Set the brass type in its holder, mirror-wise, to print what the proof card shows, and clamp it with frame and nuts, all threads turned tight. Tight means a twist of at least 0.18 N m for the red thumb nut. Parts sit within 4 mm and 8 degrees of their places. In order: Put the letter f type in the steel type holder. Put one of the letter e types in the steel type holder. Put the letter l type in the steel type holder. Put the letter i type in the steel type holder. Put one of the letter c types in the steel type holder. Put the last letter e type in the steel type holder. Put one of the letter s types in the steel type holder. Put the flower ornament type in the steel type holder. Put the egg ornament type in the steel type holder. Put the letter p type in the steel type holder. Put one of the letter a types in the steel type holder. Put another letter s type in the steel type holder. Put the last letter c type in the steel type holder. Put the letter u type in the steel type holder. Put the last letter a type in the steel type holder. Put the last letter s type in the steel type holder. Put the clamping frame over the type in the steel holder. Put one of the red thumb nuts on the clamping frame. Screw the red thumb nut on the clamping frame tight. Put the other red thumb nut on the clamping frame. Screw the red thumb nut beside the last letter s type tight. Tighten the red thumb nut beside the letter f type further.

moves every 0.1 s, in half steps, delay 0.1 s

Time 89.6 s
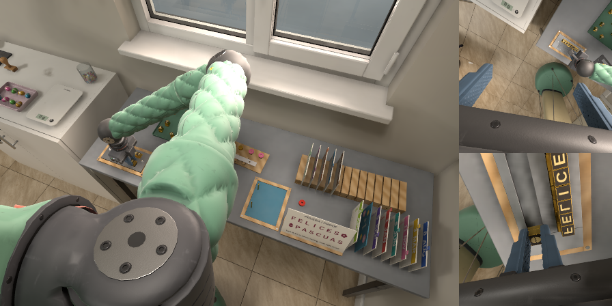C559 R387748397500600500538500592015e494625388 L320594425500600500600500493110e236556332

R502508496
R503504498
hold
R503498498
hold
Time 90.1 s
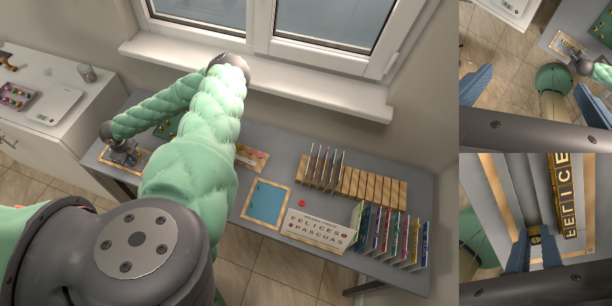C559 R387750396500600500538500593015e494626387 L320594425500600500600500493110e236556332

R503498498500500500510
R502498499500500500508
hold
hold
R502494496
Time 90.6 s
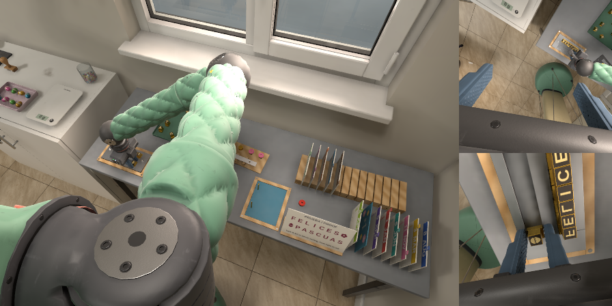C559 R387750397500600500538500593023e494626387 L320594425500600500600500493110e236556332

R502474496e494488506
R502452499500502500500e499474510
R504438502501510502500e508470509
R508436507501520502500
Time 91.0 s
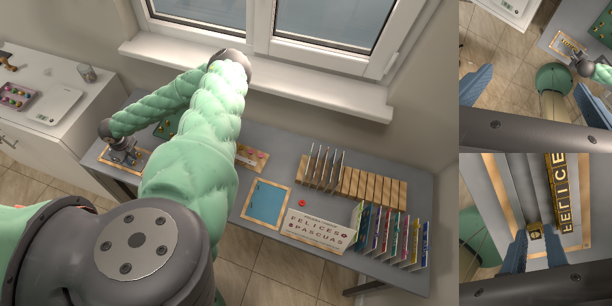C559 R387745397500600500538500592023e495623388 L320594425500600500600500493110e236556332

R523446524501532502500
R536460544502544503500
R548474560503556505500
R556484570505566504500e546504488
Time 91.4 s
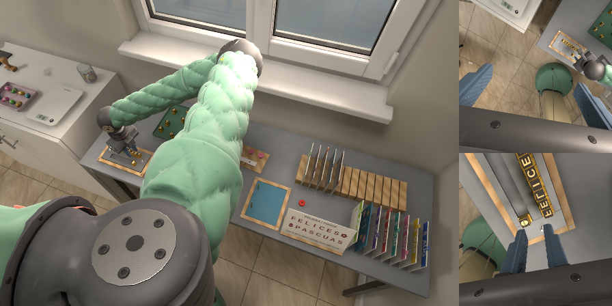C559 R391734402498600501558500581023e503618389 L320594425500600500600500493110e236556332

R557490569505570504500e537508488
R554494566505570501500e532514487
R549496562505568501500e524520486
R550498559505568501500e520520486
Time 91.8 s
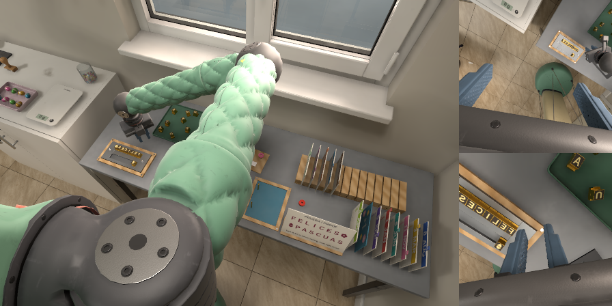C559 R403732417497600505590500543023e513619386 L320594425500600500600500493110e236557332

R551498561507570501500e514520488
R554498562507570501500e510518490
R550496559507568501500e503516494
R552496558508568498500e499518494
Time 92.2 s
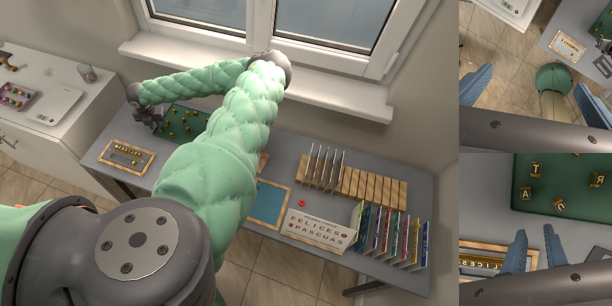C559 R413732431501599510600500492023e519621383 L320594425500600500600500493110e236556332

R554496562507568496500e493518495
R557498564507570496500e487518498
R559498568505570497500e482516501
R562502568505568497500e476518502
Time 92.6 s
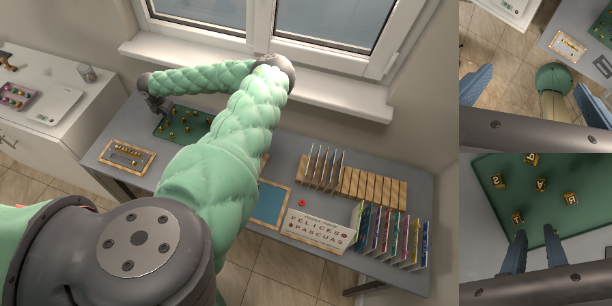C559 R425732445509599512583500444023e521624381 L320594425500600500600500493110e236557332

R560508569504562495500e467522503
R557518564504554495500e461526504
R544526549503536498500e462530501
R527528526502516499500e463528500
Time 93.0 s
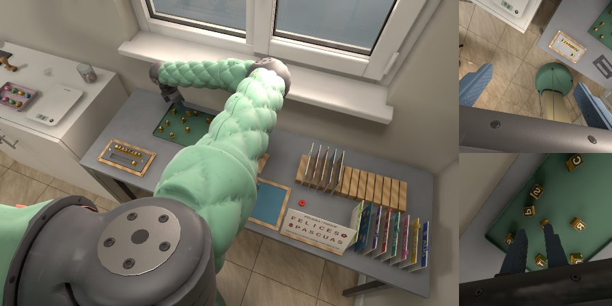C559 R437735460517598509548499412023e518627381 L320594425500600500600500493110e236557332

R511518507e469518502
R504504500502500499500
hold
hold
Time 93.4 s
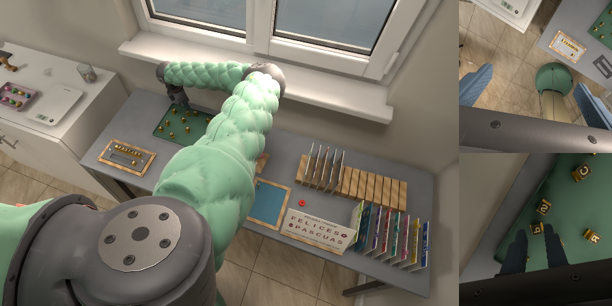C559 R441739464518598508542500409023e515629381 L320594425500600500600500493110e235556332

R502514499500498500500
R502530499
R501538497500498500500
R501536497
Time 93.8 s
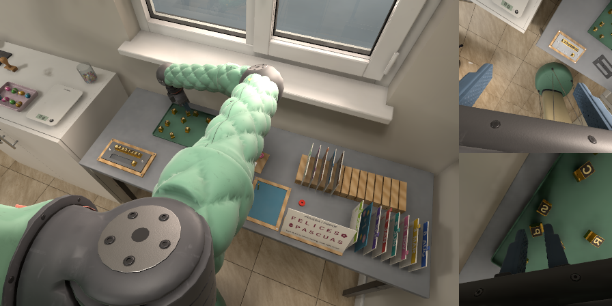C559 R441743463518598508542500409023e514631380 L320594425500600500600500493110e235556332

R500532496
R501522497
R502508499
hold
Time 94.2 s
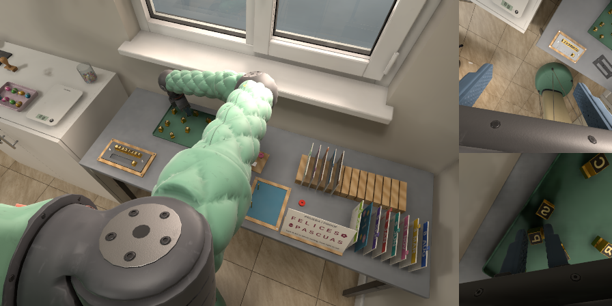C559 R441750463518598508543499410023e511636379 L320594425500600500600500493110e235556332

hold
R502498499500500500477
hold
R501496497
hold
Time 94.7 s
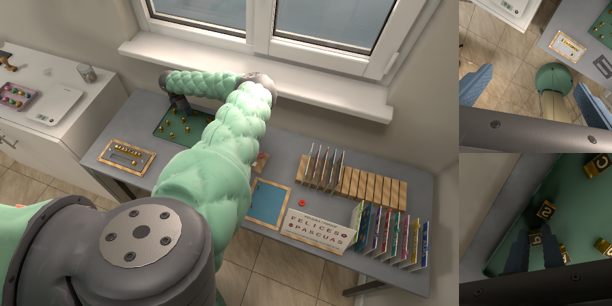C559 R441751464518598508543499410015e510636379 L320594425500600500600500493110e235556332

hold
hold
R502474496e491490508
R501448497501498502500e502474512
R502428499501490502500
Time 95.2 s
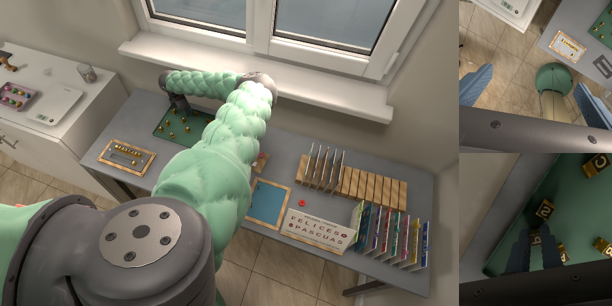C559 R441749463518598508543500410015e511635380 L320594425500600500600500493110e236557332

R495424491500478500500
R483432478500468500500
R465450458500458500500
R448466442499446498500e498480508
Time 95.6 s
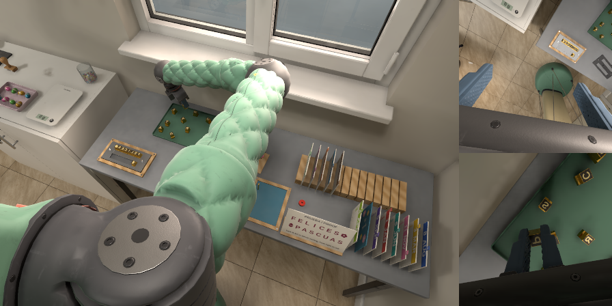C559 R438733460516598512559500419015e520625381 L320594425500600500600500493110e235557332

R440478431499436498500e492482509
R436488428498430501500e489488509
R436492428498428501500e488492507
R440496431500430500500e483496507
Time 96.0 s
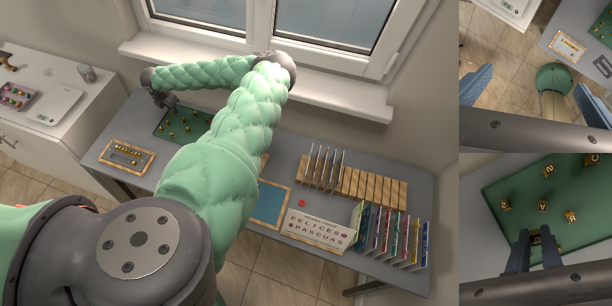C559 R426729448510598518587500450015e521621382 L319594425500600500600500493110e235557332

R441498432500430500500e480494509
R444498433498430501500e478494510
R444498433498428501500e476492511
R443496431500428500500e470494512
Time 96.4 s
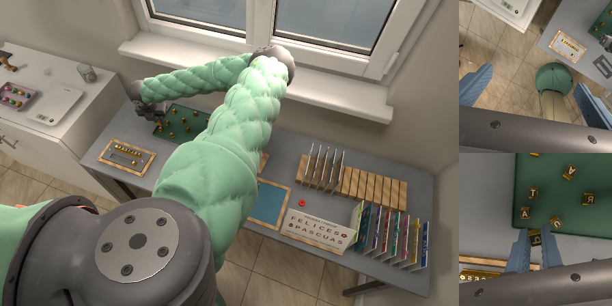C559 R412729432499598520600500508015e519617384 L320594425500600500600500493110e236557332

R443496431500430500500e467492514
R439496429498430501500e461490516
R440500426498430501500e456492516
R436506419500428500500e447496516
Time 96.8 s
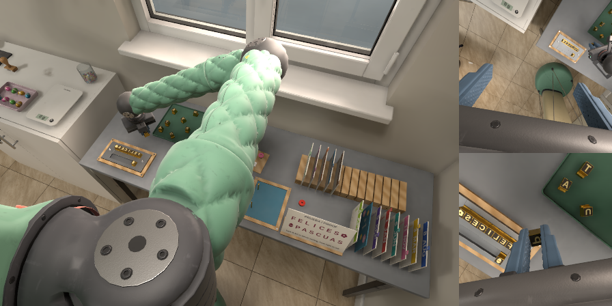C559 R400729420490598517586500551015e515615386 L320594425500600500600500493110e236557332

R436514419500432500500e440504516
R443528429500440500500e440512511
R453542442500452500500e441524506
R471546461500470500500e456530500
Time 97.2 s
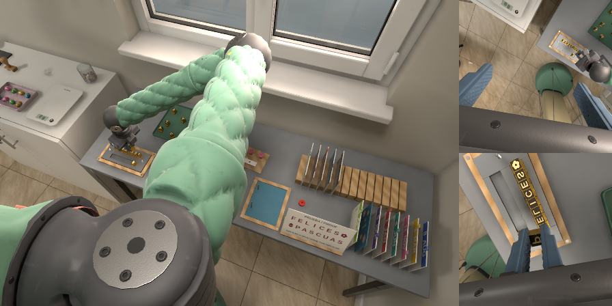C559 R387733404483598510551500586015e504614389 L319594425500600500600500493110e236557332

R488542479500486500500e470532496
R500524491e482522497
hold
hold
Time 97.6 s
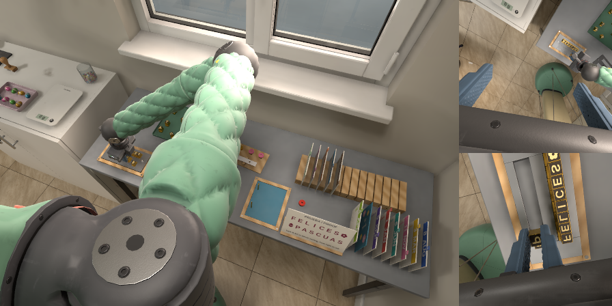C559 R382742399482598508538500593015e499619389 L320594425500600500600500493110e236556332

hold
R496502498
R495508499
R499516498
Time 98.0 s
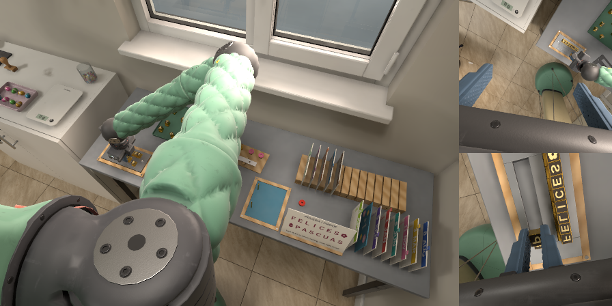C559 R382743399482598508538500593015e498620389 L320594425500600500600500493110e236556332

R503522498
R505520497
R505514497
R505510497
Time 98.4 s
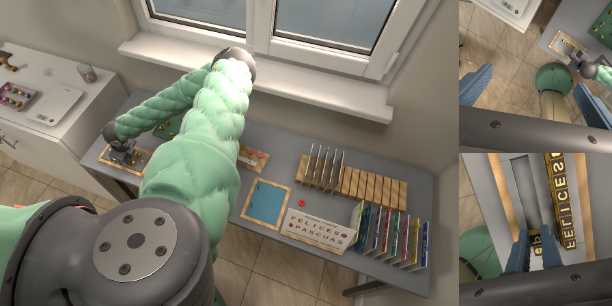C559 R382747399482598508538500593015e497623388 L319594425500600500600500493110e236556332

R506510494
hold
hold
hold
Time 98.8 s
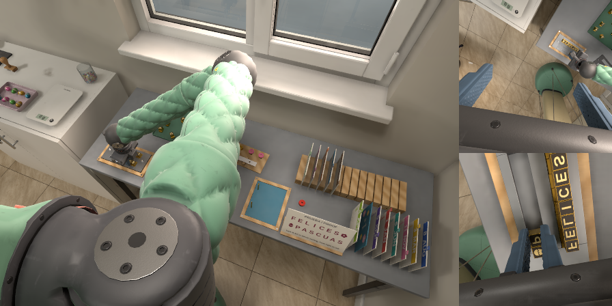C559 R383749398482598508538500593015e498625387 L320594425500600500600500493110e236556332

R502498499500500500510
R502498499500500500508
hold
R502498496
R502494496
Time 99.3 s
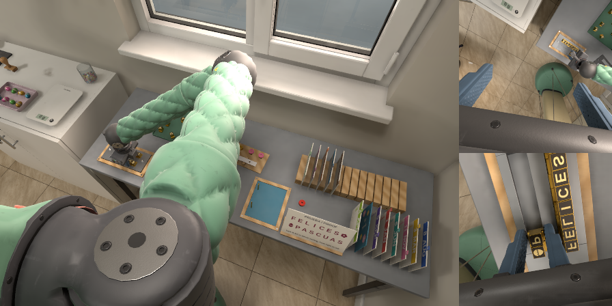C559 R383750398482598508538500593024e497625387 L320594425500600500600500493110e236556332

R502474496e494486506
R502452499e499472510
R503438501500502500500e504464511
R510436506499504498500e509462511
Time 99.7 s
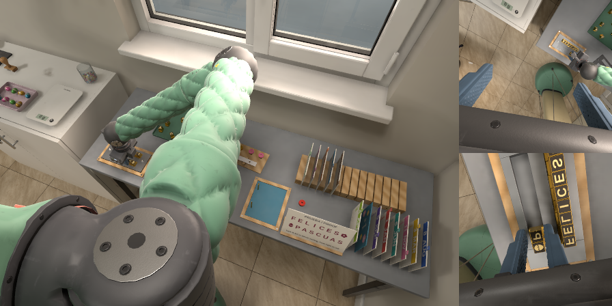C559 R383745398482598508538500593023e498621388 L320594425500600500600500493110e236556332

R527444524498506497500e520464507
R548460544498510497500e527470503
R567474565497516495500e532472500
R582484580496518493500e533478497
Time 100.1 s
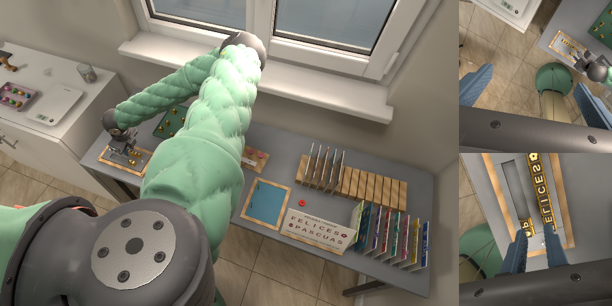C559 R388734404484598508542500591023e504613390 L319594425500600500600500493110e236557332

R589490587495520491500e534484495
R593494590495524491500e525494495
R591498586494524490500e519502494
R591498586494522490500e513506495
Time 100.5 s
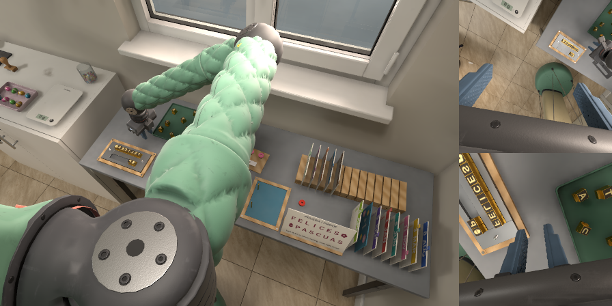C559 R406732422491599506556500583023e513607389 L320594425500600500600500493110e236556332

R588500586493522492500e509510495
R588502586494520494500e505510497
R580512576497516495500
R567520565497512495500
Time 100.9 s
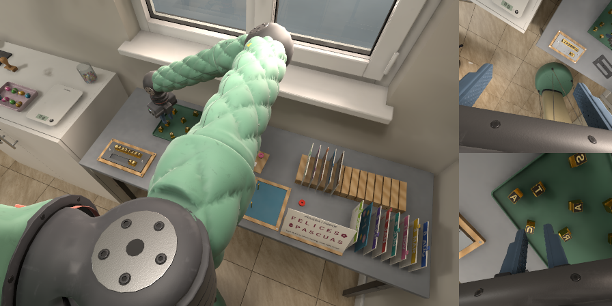C559 R427733444498600501569500572023e519607387 L320594425500600500600500493110e236557332

R547526542498508497500
R525528523
R512518509
R503504501
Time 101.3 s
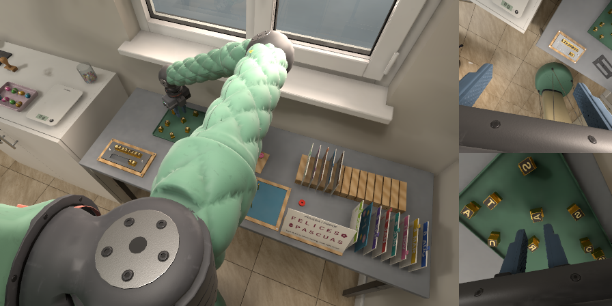C559 R436739452500600499573500568023e518611386 L320594425500600500600500493110e235557332

hold
hold
R501514497
R501530497e467532503
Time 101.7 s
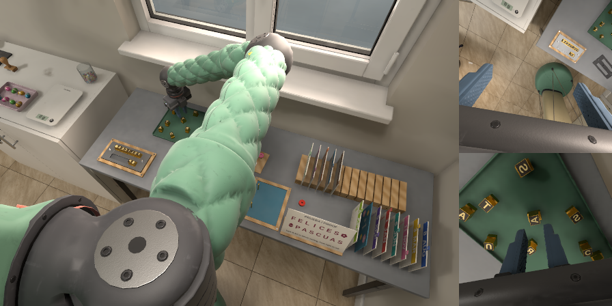C559 R436739452500600500573500569023e518612386 L320594425500600500600500493110e235557332

R501538497500498500500e465538499
R500536500e465538499
R502534496
R501524497
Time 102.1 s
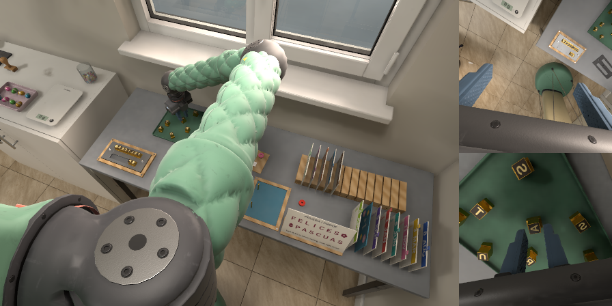C559 R436747452500600500572500569023e515617386 L320594425500600500600500493110e236557332

hold
R502500496
hold
R502498496500500500477
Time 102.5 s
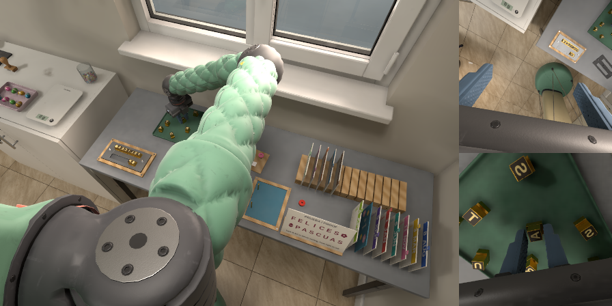C559 R436751452500600500572500569023e513619385 L320594425500600500600500493110e236557332

R501498497
hold
hold
hold
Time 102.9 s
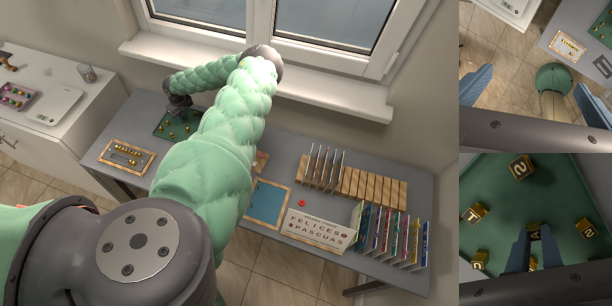C559 R436751452500600500572500569015e513620385 L320594425500600500600500493110e236557332

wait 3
R502474499
R502448499500498500500
R501430497500484500500e505466509
R499426494500468500500e505462509
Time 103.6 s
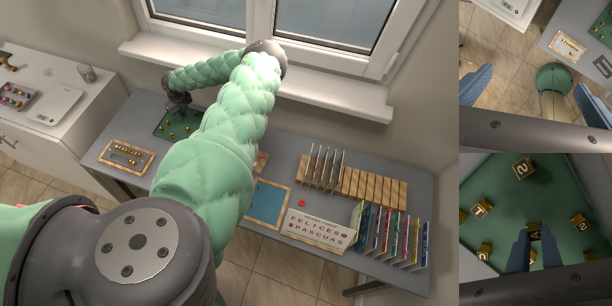C559 R436745453500600500571500570015e515617386 L320594425500600500600500493110e236557332

R486432483500452500500e501468506
R472450470500442500500e489480509
R460464463500432500500e478488510
R458478459498430501500e474494510
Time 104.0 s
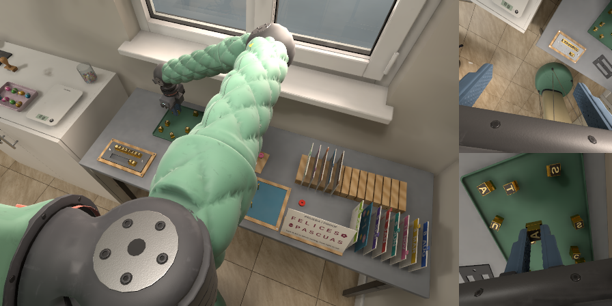C559 R431732449500600501540499592015e519607387 L320594425500600500600500493110e235556332

R456486456498428501500e471498510
R460490458500428500500e469500511
R462492462500430500500e468504509
R464494461500430500500e468506509
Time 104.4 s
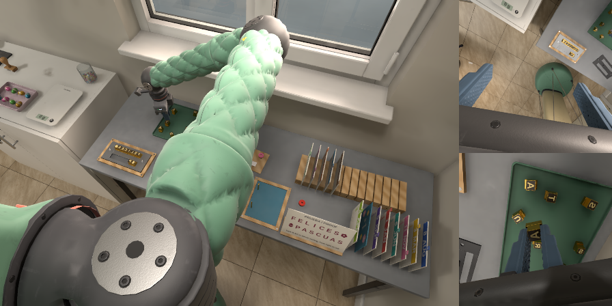C559 R422730440500600500487500599015e515603389 L319594425500600500600500493110e236557332

R464496461500430500500e466506508
R464496461500430500500e466508508
R463496463500430500500e466504508
R463498463500428500500e461506508
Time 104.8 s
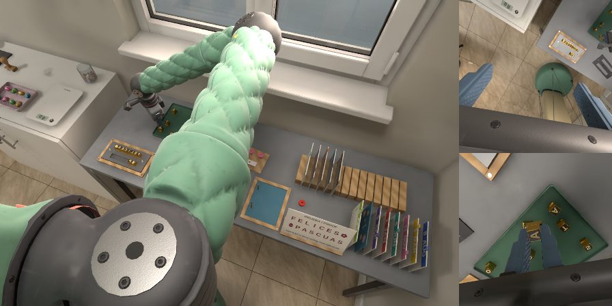C559 R414730432500600500439500579015e511602390 L320594425500600500600500493110e236556332

R464496465500428500500e463506507
R467496466498430501500e463508507
R465498463498430501500e463506507
R465496463501428502500e461502508
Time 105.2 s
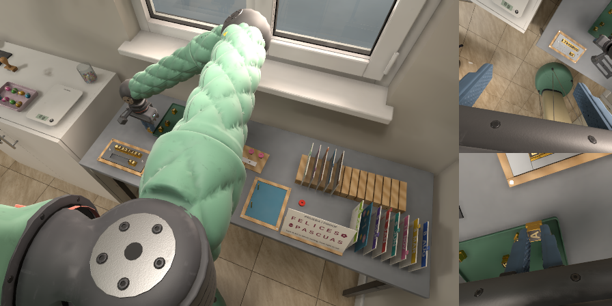C559 R406730425500600499407500537015e505601392 L320594425500600500600500493110e236557332

R465496462501430502500e458506508
R462496462500430500500e456508507
R462498462500430500500e457506506
R464500461500430500500e453508506
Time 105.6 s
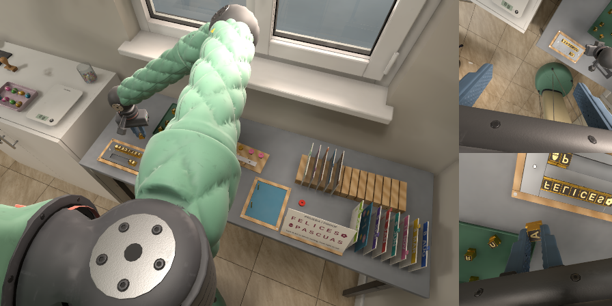C559 R397730417500600500401500485015e498599394 L320594425500600500600500493110e236556332

R461500460500428500500e455506505
R457502458500428500500e447510505
R456510456500430500500e446514503
R456516456500430500500e445520501
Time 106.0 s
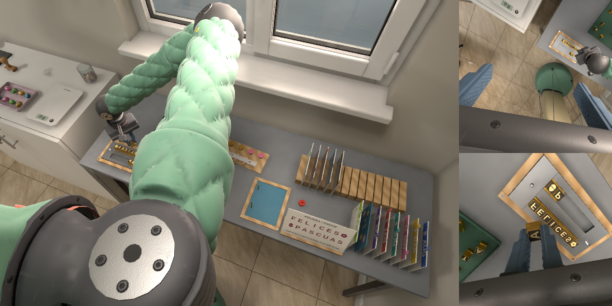C559 R388731409500600500423500437015e490598395 L320594425500600500600500493110e236556332

R461528460500436500500e446530498
R466536464498444501500e445534497
R479540475498464501500
R489540485501482502500
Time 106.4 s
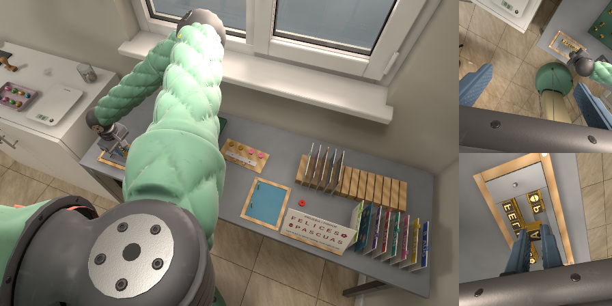C559 R380738401500600499458500409015e479602395 L319594425500600500600500493110e236556332

R499522494501494502500
hold
hold
hold
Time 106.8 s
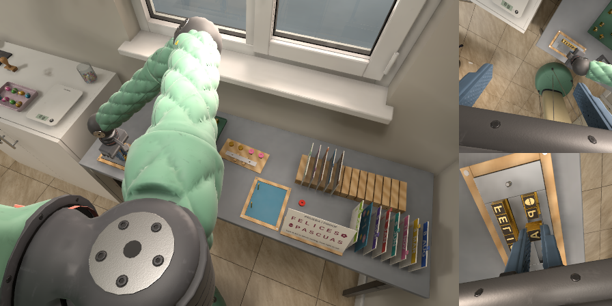C559 R379743400500600500462499407015e477606395 L320594425500600500600500493110e236556332

R499502498
R499510498
R501516497
R503520498
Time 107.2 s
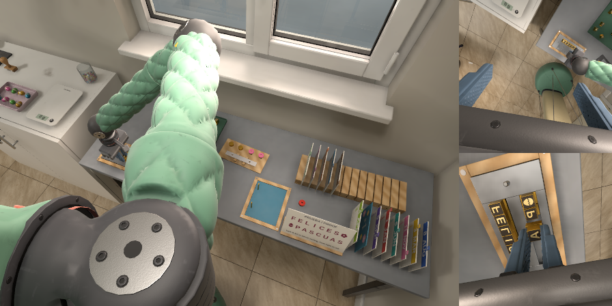C559 R379745400500600499462499407015e476607394 L319594425500600500600500493110e236556332

R505518497
R504516495
R504512495
R505508497502500499500
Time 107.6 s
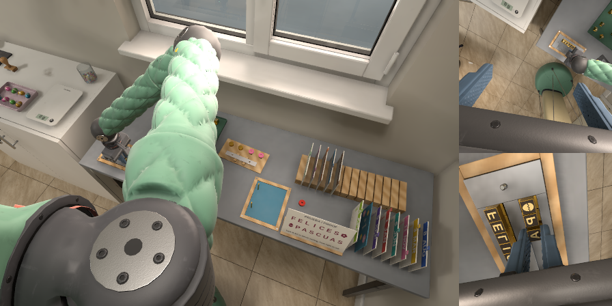C559 R379749400500600499462499407015e476611393 L320594425500600500600500493110e236556332

R503502498
hold
hold
R502498499500500500510
R502498499500500500508
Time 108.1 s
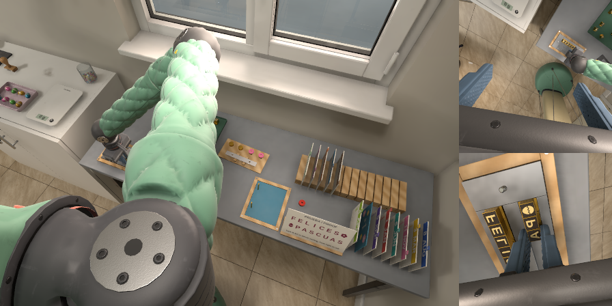C559 R379750400500600500462500407015e475611393 L320594425500600500600500493110e236556332

hold
hold
R501484497
R501462497e500478504
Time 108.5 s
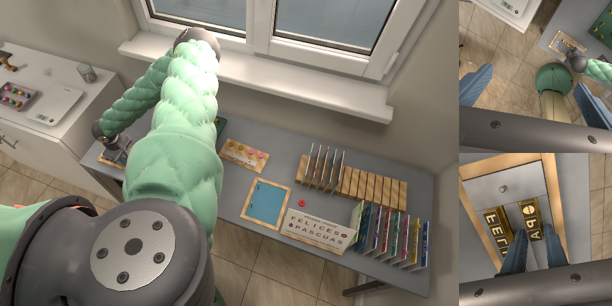C559 R379750400500600500462500407023e475612393 L320594425500600500600500493110e236556332

R503442501500508500500e504470507
R505434501500522500500e513470506
R514440513498540501503e525478504
R525454532498554501500e531488501
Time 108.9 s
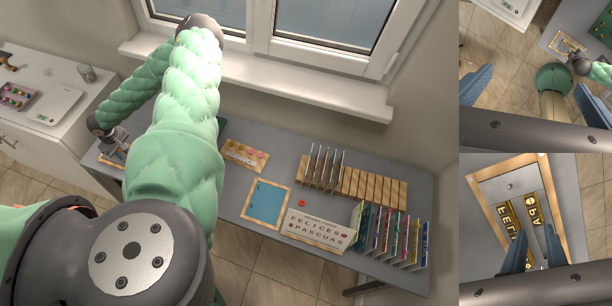C559 R380738400500600500452500412023e478604395 L320594425500600500600500493110e236556332

R532468548500564500500e536498498
R534480552501570502500e536512495
R536488551499572503500e534516495
R534492547498570501500e527514494
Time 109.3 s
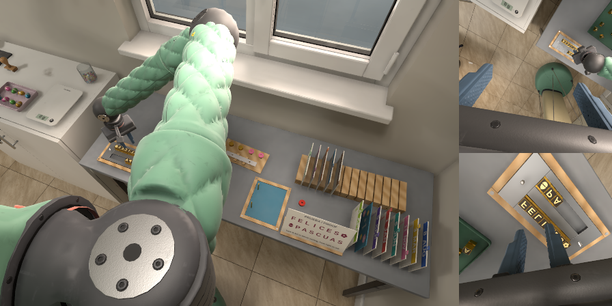C559 R386733411499600500417499445026e487601395 L320594425500600500600500493110e236556332

R531494547500570500500e518518495
R530496545501570502500e519522494
R532496544501572502500e519520494
R532496544501572502500e513520495
